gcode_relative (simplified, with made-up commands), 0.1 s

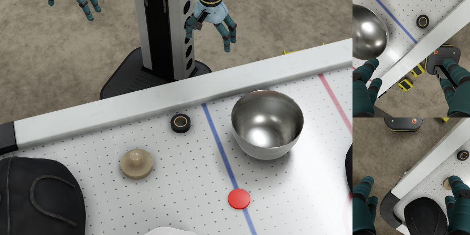R 462 86 1155, 0 0 -100, 0 100 0, 112, tips 19 -66 131, 19 66 131, -19 66 131, -19 -66 131. L 352 453 1099, 0 0 -100, 2 -100 0, 99, tips 19 57 131, 19 -58 132, -19 -58 132, -19 58 132. Camera 1348 971 2264, -49 -32 -81, -49 87 -5

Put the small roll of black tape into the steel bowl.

T1 G91 G1 X-0.3 Y0.4 Z-0.4
T2 G91 G1 X6.9 Y-5.3 Z-19.9 A-0.1 B-0.1 C3.0 S83.5
T2 M100 (thumb) 0.0 -4.2 0.1
T2 M100 (index) 0.0 4.7 0.2
T2 M100 (middle) 0.0 4.7 0.2
T2 M100 (ring) 0.0 -4.7 0.2
